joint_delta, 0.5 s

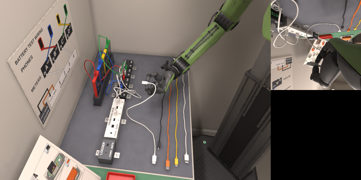R joints -31 24 86 38 -124, 374 -309 159, 85 -16 50, 49 59 -64, 2, tips 17 34 106, 18 57 108, 6 45 64, -10 43 56. Torso joints 879. Base. Camera 778 227 824, -38 -57 -73, -83 55 0

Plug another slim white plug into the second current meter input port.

R504606229817499498t501509496i502491495m500500499r500500500 B500500500
